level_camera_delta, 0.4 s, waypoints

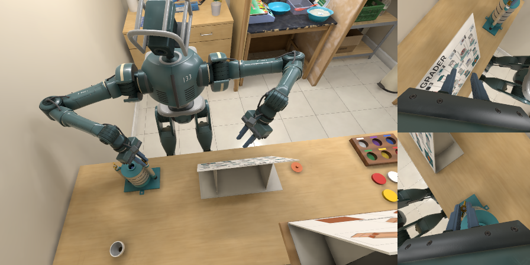R -294 771 371, 40 91 -12, -28 0 -96, 14. L 143 662 400, -44 87 -21, -46 -1 89, 34. Base. Camera 983, -5 83 56, 100 6 0

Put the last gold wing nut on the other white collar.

R499499498500532500486 L500500500 B500500500
